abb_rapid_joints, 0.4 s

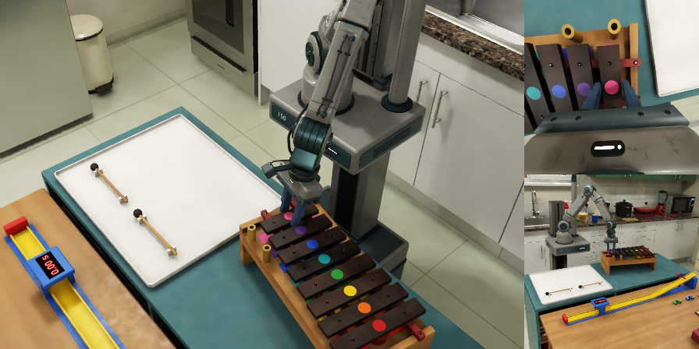R joints -64 31 -32 114 12 32 39, 459 274 171, 20 -5 -98, -21 -98 1, 39. Torso joints 550. Base. Camera 1128 944 1181, -48 -55 -68, -75 66 0
MoveAbsJ [-64.1,30.7,-31.6,114.4,12.2,31.5,39.1], vmax, fine, tool0;
g_MoveTo 38.9;
Set_torso [549.9];
Set_base [0.0,0.0,0.0];

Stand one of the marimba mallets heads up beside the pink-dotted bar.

MoveAbsJ [-58.6,29.0,-31.9,110.9,14.9,40.1,38.6], vmax, fine, tool0;
Set_base [-0.1,0.0,0.0];
